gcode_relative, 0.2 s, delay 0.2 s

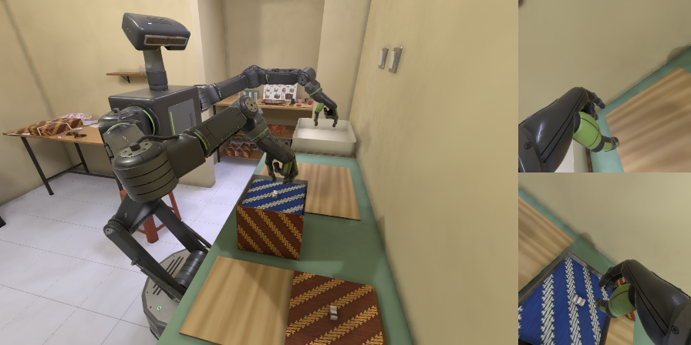R 482 -132 241, 0 -1 -100, 100 3 0, 20, tips 15 29 124, 24 64 125, 6 64 125, -10 39 62, -21 38 57. L 603 351 280, 1 0 -100, -100 -1 -1, 43, tips 15 -7 125, 15 -86 126, 6 -44 75, -10 -40 66, -21 -39 60. Base. Camera 574 -729 581, -22 85 -47, 97 25 0

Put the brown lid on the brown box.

T1 G91 G1 X25.5 Y-33.6 Z-15.4 A0.0 B0.2 C-0.5 S20.6
T1 M100 (ring) 0.0 0.0 1.0
T1 M100 (little) -1.0 0.2 0.0
T2 G91 G1 X0.1 Y-0.6 Z0.1 A0.0 B0.0 C0.0 S42.4
